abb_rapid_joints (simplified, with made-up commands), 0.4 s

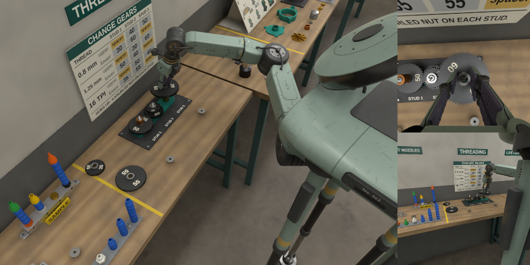R joints 43 101 -80 90 -90 84 35, 845 43 124, 31 7 -95, 23 -97 0, 28. Torso joints 619. Base. Camera -24 648 1015, 48 -44 -76, -68 -73 0
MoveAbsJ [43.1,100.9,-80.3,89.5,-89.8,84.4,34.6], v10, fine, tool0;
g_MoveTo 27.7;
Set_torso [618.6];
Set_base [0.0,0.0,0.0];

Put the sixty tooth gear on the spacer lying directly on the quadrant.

MoveAbsJ [43.9,98.6,-82.4,91.5,-91.9,82.1,35.4], v80, fine, tool0;
g_MoveTo 17.1;
Set_base [-0.2,0.1,0.0];
